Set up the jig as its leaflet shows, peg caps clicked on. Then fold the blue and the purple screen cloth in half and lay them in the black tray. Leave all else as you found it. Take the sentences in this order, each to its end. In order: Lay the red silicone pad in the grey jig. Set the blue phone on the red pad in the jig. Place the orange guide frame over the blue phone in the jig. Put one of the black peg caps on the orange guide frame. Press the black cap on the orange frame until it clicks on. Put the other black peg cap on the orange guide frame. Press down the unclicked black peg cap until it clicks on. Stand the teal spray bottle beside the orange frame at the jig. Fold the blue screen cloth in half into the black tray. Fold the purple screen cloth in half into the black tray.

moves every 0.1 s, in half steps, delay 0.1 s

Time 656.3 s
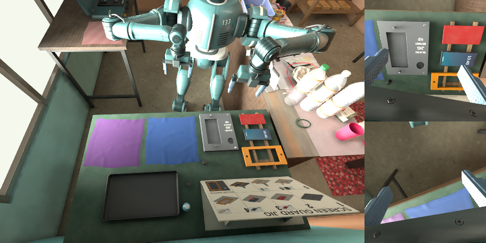C561 R502658407500600500599500486110e430612430 L573641366500600501599500486110e639597400

hold
B501499500
B504495499
B507491498
B511486497
B515481496
B518477495
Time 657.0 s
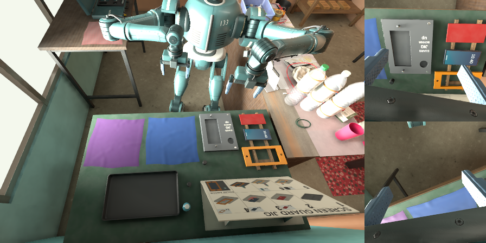C561 R498658405500600500599500485110e426612428 L569641364500600501599501486110e635597397

B521473494
B524470494
B526467493
B528465493
B529463492
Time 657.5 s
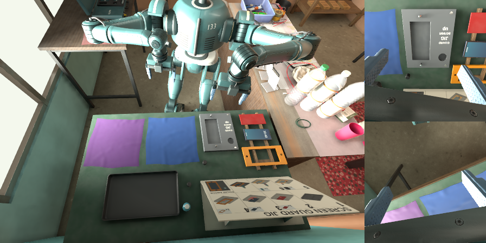C561 R480658397500600500599500483110e409612422 L550641354500600501599501484110e617597386

B530461492
B531461492
B531461492
B530462492
B529463492
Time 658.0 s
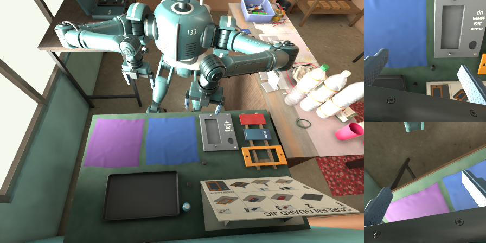C561 R455658386500600500598500480110e385612413 L524641341500600501598500481110e592597371

B528465493
B526467493
B523470494
B521473494
B518478495
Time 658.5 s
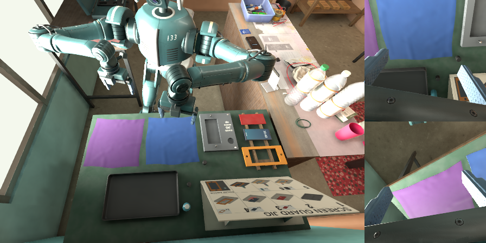C561 R432658377500600500598500478110e363612406 L500641331500600501598500478110e569597359

B515481496
B512485497
B508490498
B504495499
hold
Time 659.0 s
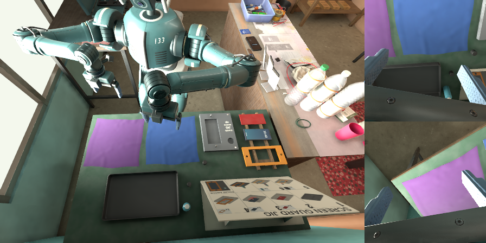C561 R420658373500600500597500476110e351612402 L487641325500600501597500477110e557597353

hold
hold
hold
hold
E510510
E535532
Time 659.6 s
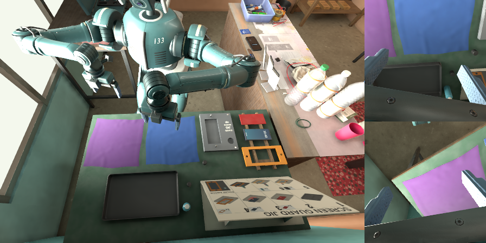C561 R420658373500600500597500476110e351612402 L487641325500600501597500477110e557597352

E563558
E581574
E575569
E551546
hold
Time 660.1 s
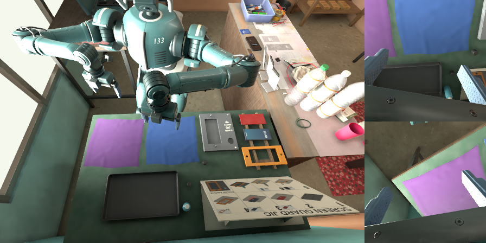C561 R420658373500600500597500476110e351612402 L487641325500600501597500477110e557597352

hold
hold
hold
hold
hold
L513504506500484500476
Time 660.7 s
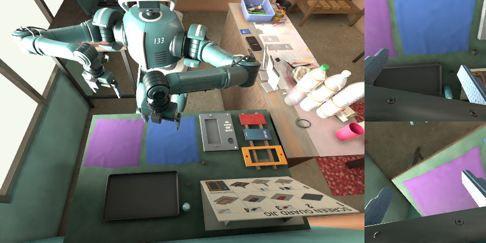C561 R420658373500600500597500476110e351612402 L487641325500600501597500477110e557597352

L531510510500462500500
L552518517500438500500
L570524523500420500500
L579528528500406500500e575514546
L583528529500400500500e574516552
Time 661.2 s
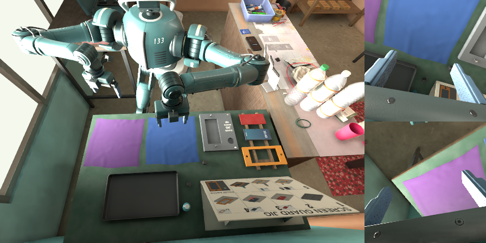C561 R420658373500600500597500476110e351612402 L499645329500600500597500526086e566599357

L583528529500398500500e572522556
L585528531500398500500e569530559
L585528531500400500500e565534563
L585528529500400500500
L583530529500398500500
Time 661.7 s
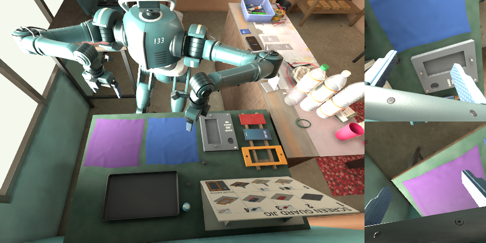C561 R420658373500600500597500476110e351612402 L522652337499600500538501593086e585606372

L583530529500398500500
L585528529500398500500
L587528529500398500500
L585530531502398500500
L583530531502398500500
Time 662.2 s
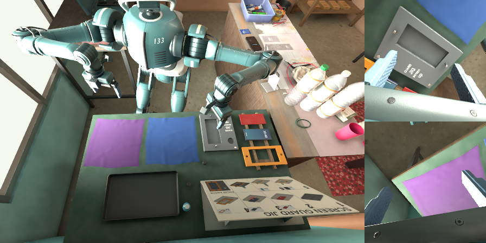C561 R420658373500600500597500476110e351612402 L544660344499600499448500586086e598620391

L585530529500398498500e516558579
L585528529500398498500
L583528531500398500500
L585530531502398500500e504518581
L585530529500400500500e502486581
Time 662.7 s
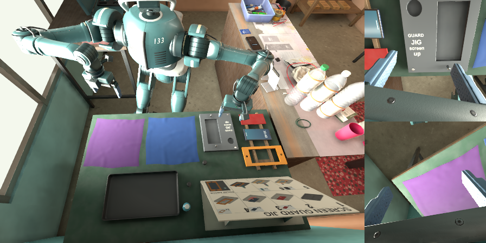C561 R420658373500600500597500476110e351612402 L567668352500600500400500509086e603634412

L585528529500400498500e499478572
L585526529500398498500e495496568
L583528529500400500500e491510555
L585530531500398500500e489512551
L583530531500400500500e490508545
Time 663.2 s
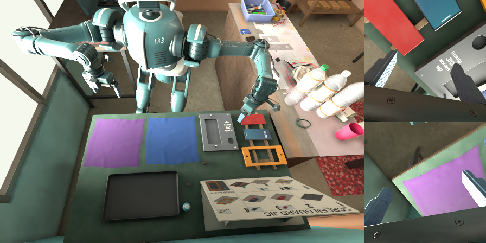C561 R420657373500600500597500476110e351612402 L589675359500600500433500426086e602633431

L577528528500406500500e490512533
L571524525500414498500e491512525
L554518519500434498500
L537512513500456498500
L518506504500480500500
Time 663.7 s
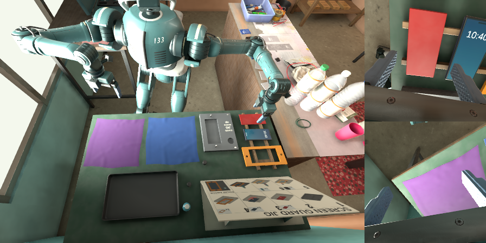C561 R420658373500600500597500476110e351612402 L607681365500600500501500400086e600636439

L506502501
hold
hold
L502518502500500500500
L506538503
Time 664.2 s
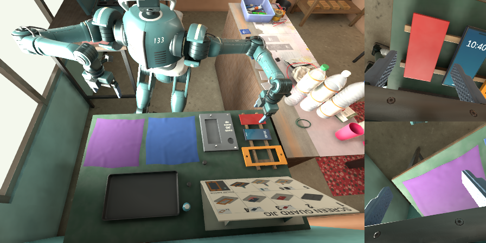C561 R420658373500600500597500476110e351612402 L609682365500600500507500400086e600636440

L506552503e497510508
L504552502
L502546502
L500538502
L500522500
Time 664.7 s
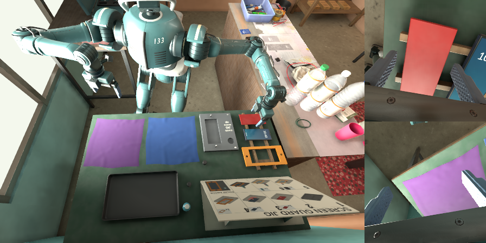C561 R420658373500600500597500476110e351612402 L610695366500600500507500400086e599637440

hold
hold
hold
L500500500500500500473
hold
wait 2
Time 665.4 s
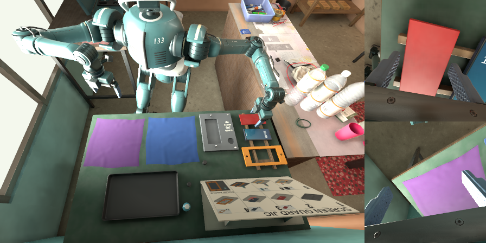C561 R420658373500600500597500476110e351612402 L610696366500600500507500400073e599637440

hold
hold
L498490500
L498472500500500500491
L487458494500510500500e500502498
L466452484500526500500
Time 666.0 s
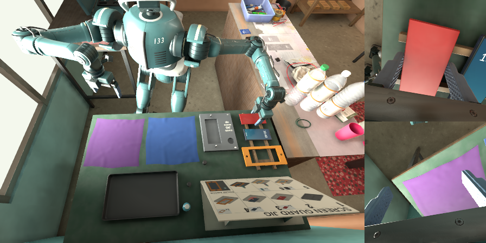C561 R420658373500600500597500476110e351612402 L609694366500600500507500400065e599636440

L439462470500546500500
L416480461500562500500
L403494457500572500500e512492451
L397500455500576500500
L401500453500574500500
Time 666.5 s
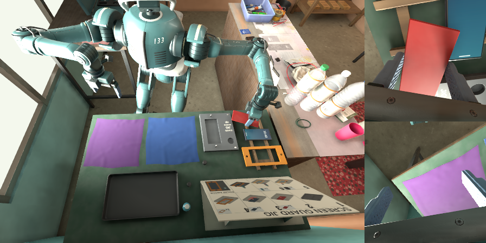C561 R420658373500600500597500476110e351612402 L592686358500600500463500407065e601635433

L399500455500574500500
L397500455500574502500
L401500455500574502500
L403500455500572500500
L407500458500568500500
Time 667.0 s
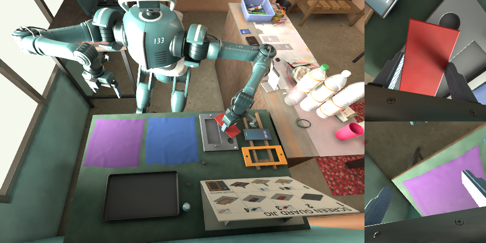C561 R420658373500600500597500476110e351612402 L566686347500600500413500451065e603629412

L426500466500554500500
L449498475498538502500
L473500487498520502500
L489500495500508502500
L498500500500502500500
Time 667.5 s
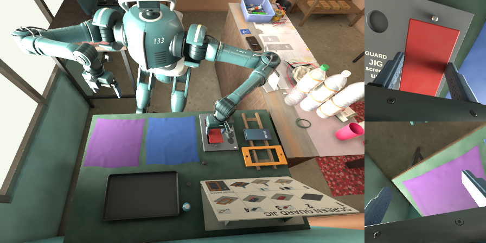C561 R420658373500600500597500476110e351612402 L548687340500600499400500492065e600625395

hold
hold
L503510504
L507522511502500500500
L507530511
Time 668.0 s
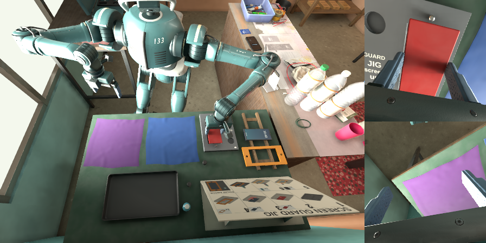C561 R420658373500600500597500476110e351612402 L548687340500600499400500493065e600625395

L503530504
L502526502
L500518500
L500510500
hold
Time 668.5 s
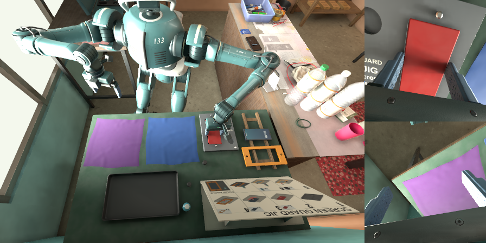C561 R420658373500600500597500476110e351612402 L549694341500600500400500493065e600625395

hold
L500500500
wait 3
L500500500500500500521
hold
hold
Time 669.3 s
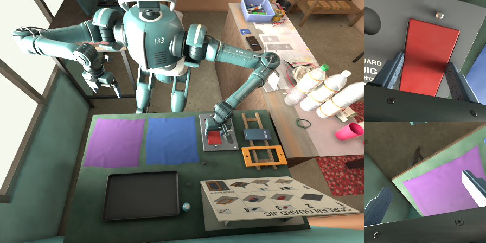C561 R420658373500600500597500476110e351612402 L549694341500600500400500493071e600625395

hold
hold
hold
L500494500
L502478500
L512464500500494500500
